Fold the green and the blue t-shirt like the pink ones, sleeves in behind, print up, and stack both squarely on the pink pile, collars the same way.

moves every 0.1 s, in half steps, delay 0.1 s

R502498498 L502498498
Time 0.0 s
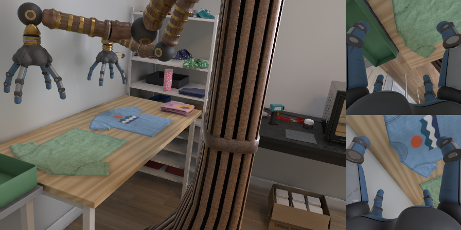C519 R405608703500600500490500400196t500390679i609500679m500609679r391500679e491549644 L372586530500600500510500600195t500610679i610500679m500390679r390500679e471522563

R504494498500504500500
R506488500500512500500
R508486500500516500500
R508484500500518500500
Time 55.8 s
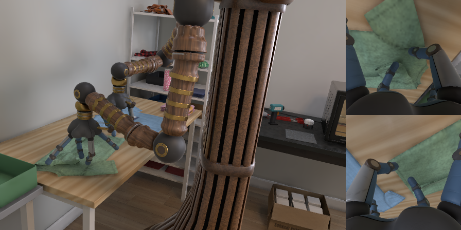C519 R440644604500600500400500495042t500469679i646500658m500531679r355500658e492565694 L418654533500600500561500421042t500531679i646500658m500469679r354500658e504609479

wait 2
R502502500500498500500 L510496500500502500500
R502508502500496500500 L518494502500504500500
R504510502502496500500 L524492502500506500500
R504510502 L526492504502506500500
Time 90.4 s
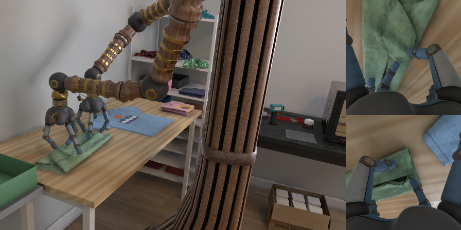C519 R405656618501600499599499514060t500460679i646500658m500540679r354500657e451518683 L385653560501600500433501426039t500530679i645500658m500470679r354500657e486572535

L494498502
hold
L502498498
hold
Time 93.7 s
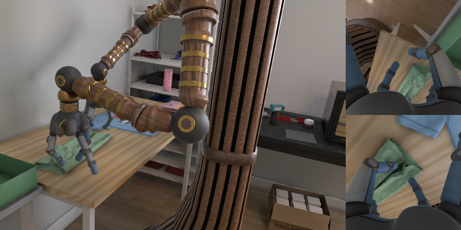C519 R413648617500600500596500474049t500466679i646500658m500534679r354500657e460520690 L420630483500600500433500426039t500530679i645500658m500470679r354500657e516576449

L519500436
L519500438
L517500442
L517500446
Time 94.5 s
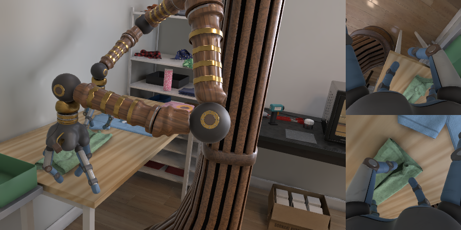C519 R413648616500600500596500474049t500466679i646500658m500534679r354500657e460520690 L426631460500600501433501426039t500530679i645500658m500470679r354500657e528569437

L502498500
hold
hold
hold
hold
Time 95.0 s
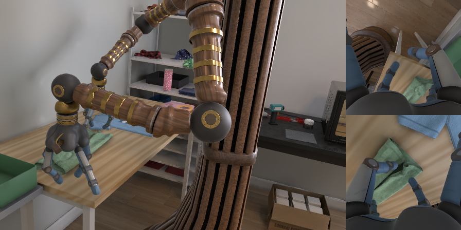C519 R413648616500600500596500474049t500466679i646500658m500534679r354500657e460520690 L426631459500600500433501425039t500530679i645500658m500470679r354500657e528569436

L504498502
hold
hold
R502504500
R502512500
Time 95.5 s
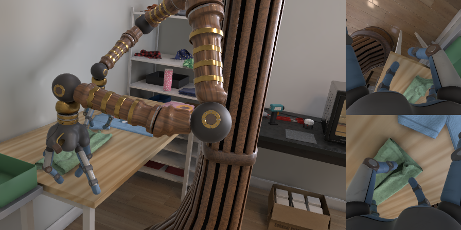C519 R413648617500600500596500474049t500466679i646500658m500534679r354500657e460520690 L427631459500600500433501425039t500530679i645500658m500470679r354500657e528569436

R502516502
R502518502
R504520502
R504520502
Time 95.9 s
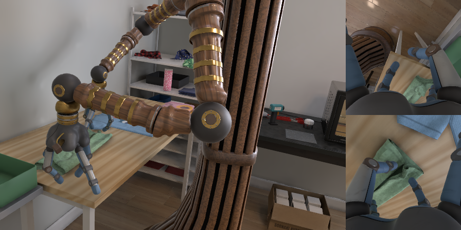C519 R413653617500600500596500474049t500466679i646500658m500534679r354500657e460522689 L427631459500600500433501425039t500530679i645500658m500470679r354500657e528569436

R502520500
R502522500
R502520502
R502518502
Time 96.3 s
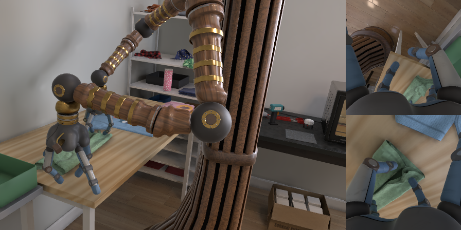C519 R413658617500600500596500474049t500466679i646500658m500534679r354500657e460525687 L427631459500600500433501425039t500530679i645500658m500470679r354500657e528569436

R502516500
R502512500
R502506500
hold
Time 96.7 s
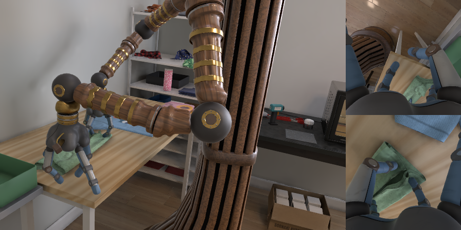C519 R413660617500600500596500474049t500466679i646500658m500534678r354500657e461527686 L427631459500600500433501425039t500530679i645500658m500470679r354500657e528569436

hold
Rt500499500
Rt500502500m500498501
R504504500t500505498i499500501m500494498r501500502
Rt500511496i496500504m500486494r505500504
Rt500518492i493500506m500476488r508500506
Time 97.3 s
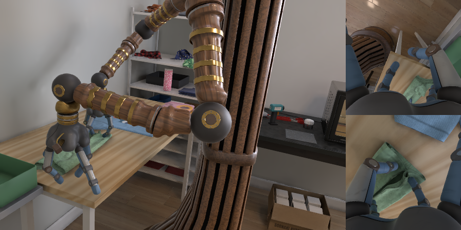C519 R414661617500600500596500474043t500469678i646500658m500531678r355500658e461527686 L427631459500600500433501425039t500530679i645500658m500470679r354500657e528569436

Rt500518491i491500508m500475486r508500506
Rt500512494i492500506m500483491r508500506
Rt500506498i492500506m500492497r508500506
Rt500502501i493500505m500498502r508500505 L502500500
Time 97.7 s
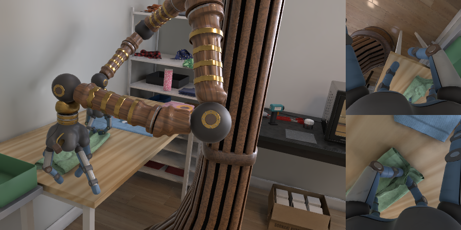C519 R414661617500600500596500474002t500486670i635500667m500508666r364500665e461528686 L427631459500600500433501425039t500530679i645500658m500470679r354500657e528569436

Rt500505499m500495499r508500505
Rt500506499i499500500m500495500r508500505
R500500500t500506499i502500498m500496501r507500504
Rt500503500i505500496m500501503r499500500
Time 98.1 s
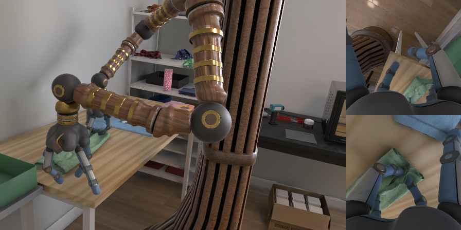C519 R414661617500600500596500474001t500487673i626500673m500507669r373500671e461528686 L427631459500600500433501425039t500530679i645500658m500470679r354500657e528569436

Rt500498502i516500489m500509507r488500492
Rt500492504i515500489m500514508r481500487
Rt500490505i521500484m500514508r486500490
Rt500491504i514500488m500512506r491500493
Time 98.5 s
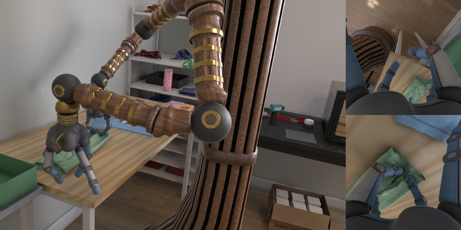C519 R413661617500600500596500474013t500484676i634500667m500516676r361500663e461528686 L427631459500600500433501425039t500530679i645500658m500470679r354500657e528569436

Rt500493503m500510505r495500496
Rt500493502i505500496m500509504
Rt500496501m500505502
Rt500503499i502500498m500497498r501500501
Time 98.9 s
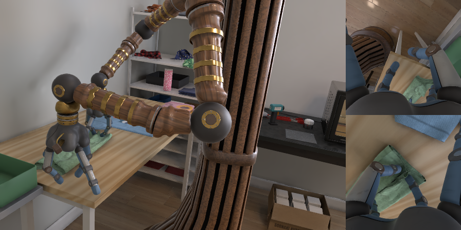C519 R413661617500600500596500474021t500479678i643500660m500519678r355500658e461528686 L427631459500600500433501425039t500530679i645500658m500470679r354500657e528569436

Rt500509497i497500503m500489494r507500506
Rt500514493i492500506m500481489
Rt500516491m500476485r508500506
Rt500513492i492500506m500481487r508500506
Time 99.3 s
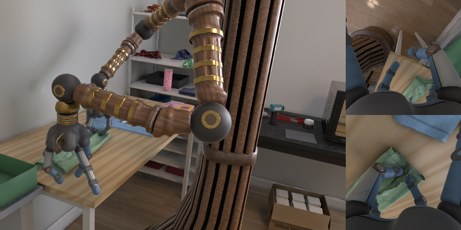C519 R413661617500600500596500474005t500486675i642500661m500511673r359500662e461528686 L427631459500600500433501425039t500530679i645500658m500470679r354500657e528569436

Ri492500506m500482488r508500506
Rt500512492i492500505r508500505
Ri492500505r508500505
Rt500513492i492500505m500482487r508500505
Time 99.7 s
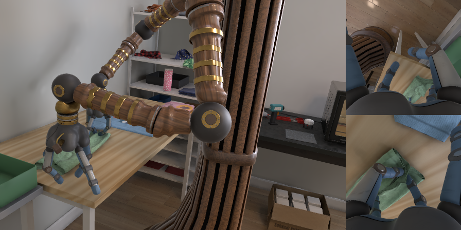C519 R413661617500600500596500474001t500488674i632500668m500508672r368500668e461528685 L427631459500600500433501425039t500530679i645500658m500470679r354500657e528569436

Ri492500505r508500505
Ri491500505r509500505
Ri493500504m500481487
Ri495500502r505500502
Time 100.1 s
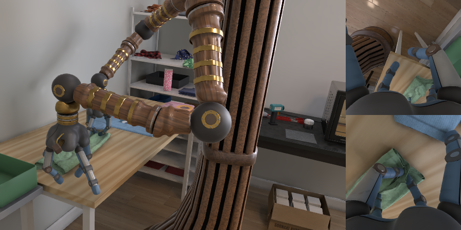C519 R413661617500600500596500474001t500488674i621500675m500509672r379500675e461528686 L427631459500600500433501425039t500530679i645500658m500470679r354500657e528569436

Ri496500502r504500502
Rr504500502
Ri498500501r503500501
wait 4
R502500502
hold
hold
hold
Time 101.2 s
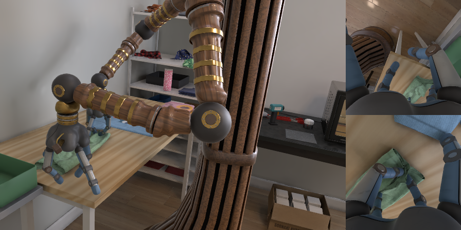C519 R413661617500600500596500474001t500488674i616500677m500508672r383500676e461528686 L427631459500600500433501425039t500530679i645500658m500470679r354500657e528569436

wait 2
R502492502
R502484502
R502480500
R504480500
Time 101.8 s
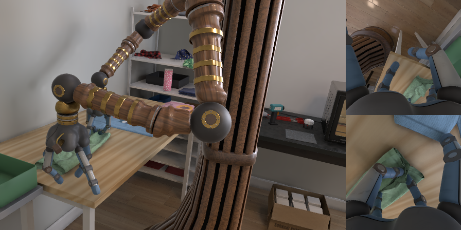C519 R413659618500600500596500473001t500488674i616500677m500508672r384500677e461527686 L427631459500600500433501425039t500530679i645500658m500470679r354500657e528569436

R504478502
R502478504
R502478506
R504478510
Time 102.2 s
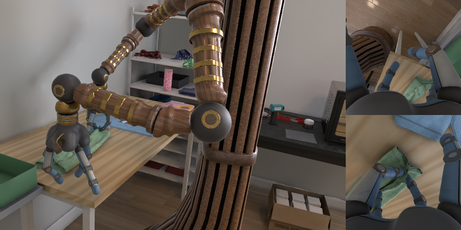C519 R414655618500600500596500474001t500488674i616500677m500508672r384500677e461524688 L427631459500600500433501425039t500530679i645500658m500470679r354500657e528569436

R506476512
R506478514
R506478518
R508478520
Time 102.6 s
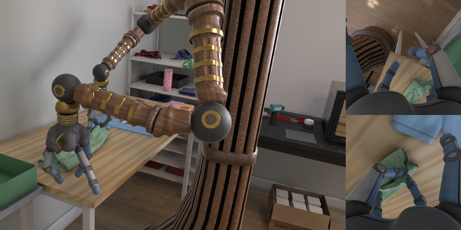C519 R414650621500600500596500474001t500488674i616500677m500508672r384500677e462520692 L427631459500600500433501425039t500530679i645500658m500470679r354500657e528569436

R508478522
R508478522
R508478522
R508476518
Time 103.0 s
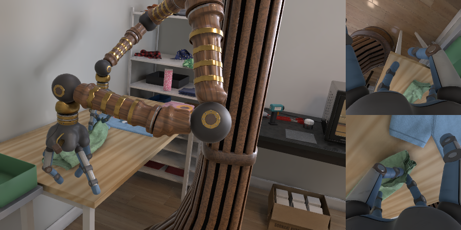C519 R416646625499600500596501474001t500488674i616500677m500508672r384500677e465516696 L427631459500600500433501425039t500530679i645500658m500470679r354500657e528569436

R506472514
R504470510
R504468504
R502466500
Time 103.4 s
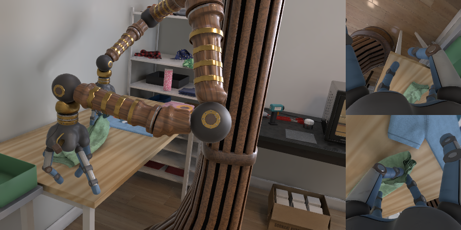C519 R417639629500600500596500474001t500488674i616500677m500508672r384500677e467511699 L427631459500600500433501425039t500530679i645500658m500470679r354500657e528569436

R500466494
R500466488
R498468486
R496468482
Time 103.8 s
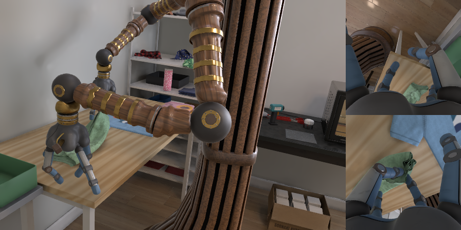C519 R416633628500600500596500473001t500488674i616500677m500508672r384500677e466507701 L427631459500600500433501425039t500530679i645500658m500470679r354500657e528569436

R496470478
R496470474
R494472472
R492474472
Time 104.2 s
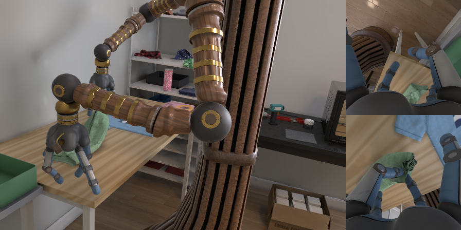C519 R415625622500600500596500474001t500488674i616500677m500508672r384500677e463505700 L427631459500600500433501425039t500530679i645500658m500470679r354500657e528569436

R494478470
R494478468
R492480466
R492482466
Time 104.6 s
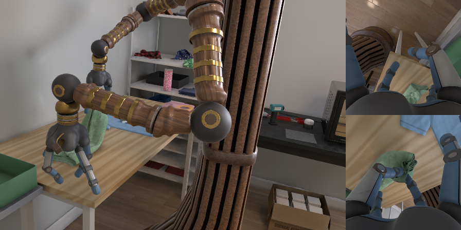C519 R413620615500600500596500474001t500488674i616500677m500508672r384500677e459504697 L427631459500600500433501425039t500530679i645500658m500470679r354500657e528569436

R492484466
R492486468
R494488468
R492490468
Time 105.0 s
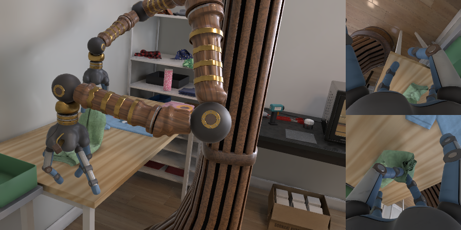C519 R411617608500600500596500473001t500488674i616500677m500508672r384500677e454504693 L427631459500600500433501425039t500530679i645500658m500470679r354500657e528569436

R492492468
R494492470
R496494470
R494494472
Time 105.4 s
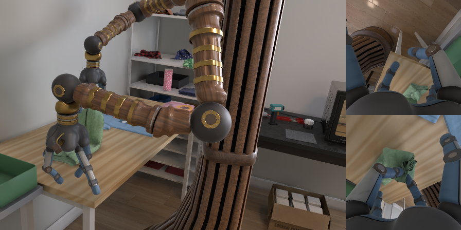C519 R409616601500600500596500473001t500488674i616500677m500508672r384500677e449505689 L427631459500600500433501425039t500530679i645500658m500470679r354500657e528569436

R494494472
R496496474
R496498476
R494498478
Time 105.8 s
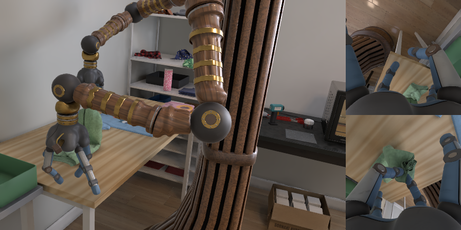C519 R408615595500600500596500474001t500488674i616500677m500508672r384500677e446506684 L427631459500600500433501425039t500530679i645500658m500470679r354500657e528569436

R494496478
R496496478e480498478
R498498480
R498498484
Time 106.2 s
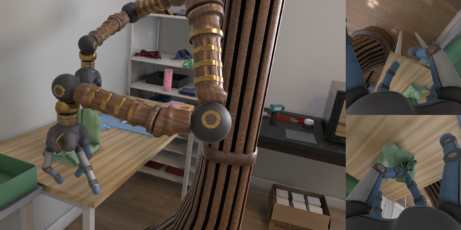C519 R406615590500600500596500473001t500488674i616500677m500508672r384500677e442507680 L427631459500600500433501425039t500530679i645500658m500470679r354500657e528569436

R498498492
R500498498
hold
hold
hold
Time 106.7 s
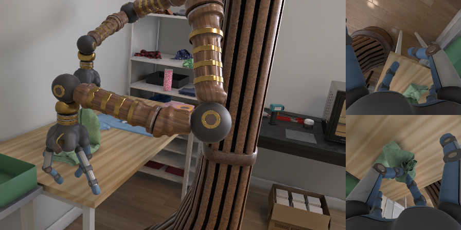C519 R405615588500600500596500474001t500488674i616500677m500508672r384500677e441507678 L427631459500600500433501425039t500530679i645500658m500470679r354500657e528569436

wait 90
R500500496504500500500
R500502490506500498500
R498504484506500498500
R498504484508500498500
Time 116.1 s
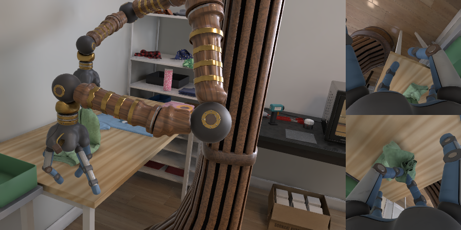C519 R405615587500600503596500474001t500488674i616500677m500508672r384500677e439507676 L427631459500600500433501425039t500530679i645500658m500470679r354500657e528569436

R498504484508500498500
R498504482508500498500
R498506482510500498500
R496506480510500498500
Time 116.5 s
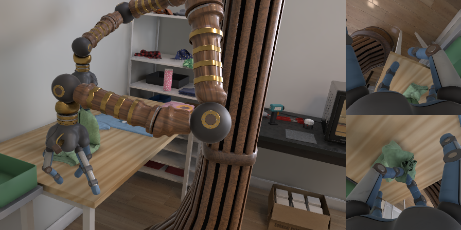C519 R404616583502600509596500474001t500488674i616500677m500508672r384500677e434508669 L427631459500600500433501425039t500530679i645500658m500470679r354500657e528569436

R496508480510500498500
R496508482510500498500
R496510482510500496500
R496510482510500496500
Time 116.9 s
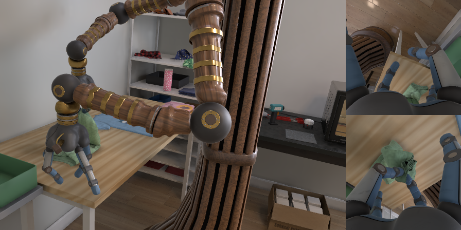C519 R403618579504599517596500473001t500488674i616500677m500508672r384500677e429509659 L427631459500600500433501425039t500530679i645500658m500470679r354500657e528569436

R496512484512500498500
R496512484512500498500
R498514484510500498500
R498516484510500498500
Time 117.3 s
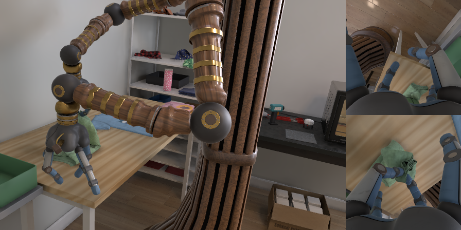C519 R402621575507596525596500473001t500488674i616500677m500508672r384500677e425511648 L427631459500600500433501425039t500530679i645500658m500470679r354500657e528569436

R498516486510500498500
R498516486510500498500
R498518486510500498500
R498518488510500498500
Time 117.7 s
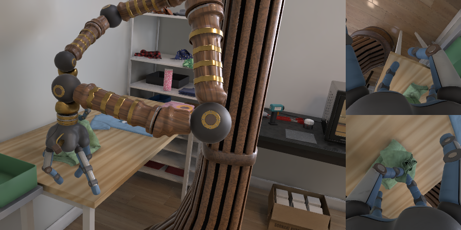C519 R401625572509594532596500473001t500488674i616500677m500508672r384500677e423513638 L427631459500600500433501425039t500530679i645500658m500470679r354500657e528569436

R498518488510498498500
R500516490510498498500
R500516492510500498500e495508452
R498516492508500498500e497508454
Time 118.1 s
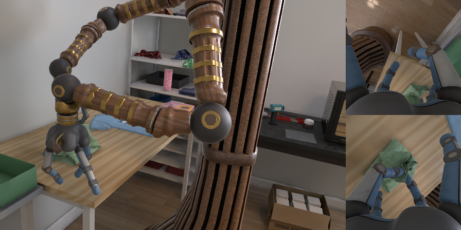C519 R400629569511591540597500474001t500488674i616500677m500508672r384500677e422516628 L427631459500600500433501425039t500530679i645500658m500470679r354500657e528569436

R498516492508500498500e501510458
R500514492506500498500
R500514492506500498500
R500512494506500500500
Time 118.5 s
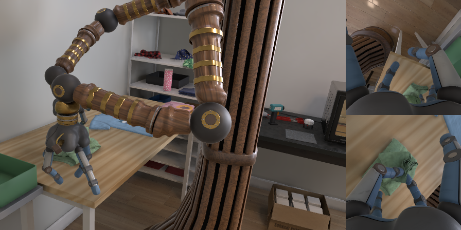C519 R400633567513588546596500473001t500488674i616500677m500508672r384500677e421518619 L427631459500600500433501425039t500530679i645500658m500470679r354500657e528569436

hold
hold
R502498502500500500500
hold
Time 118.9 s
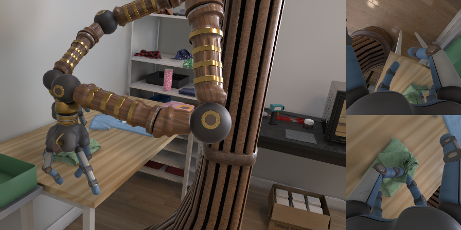C519 R399635566513586549596500473001t500488674i616500677m500508672r384500677e422519616 L427631459500600501433501425039t500530679i645500658m500470679r354500657e528569436

hold
hold
hold
R500500496
R498500490
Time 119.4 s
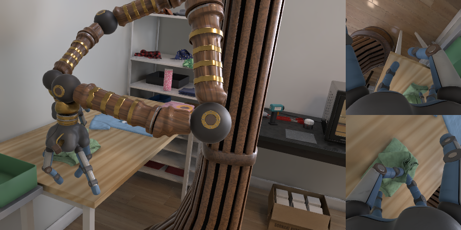C519 R399635566513586549596500473001t500488674i616500677m500508672r384500677e422519615 L427631459500600501433501425039t500530679i645500658m500470679r354500657e528569436

R498500484
R496502482
R496504480
R496502480
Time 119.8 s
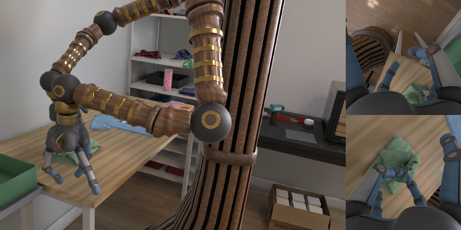C519 R398635562514586549596500473001t500488674i616500677m500508672r384500677e422520611 L427631459500600500433501425039t500530679i645500658m500470679r354500657e528569436

R498502482
R498502482
R498504484
R496502488
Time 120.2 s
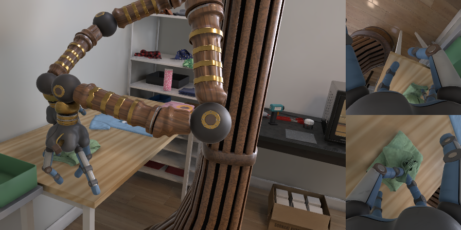C519 R397636557514586549596500473001t500488674i616500677m500508672r384500677e423521606 L427631459500600500433501425039t500530679i645500658m500470679r354500657e528569436

hold
hold
R502498502
hold
hold
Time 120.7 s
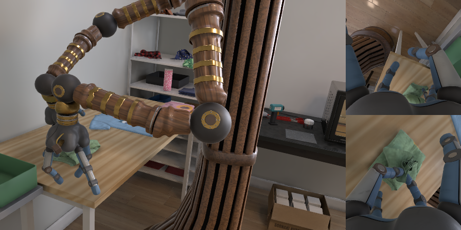C519 R396637556513586549596500473001t500488674i616500677m500508672r384500677e423522604 L427631459500600500433501425039t500530679i645500658m500470679r354500657e528569436

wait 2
R502498500t500508495i508500496m500489492r492500497
Rt500498501i517500491m500503501r483500491
Rt500491504i528500482m500513506r478500487
Rt500489505m500515507r483500489
Ri514500488m500514506r485500488
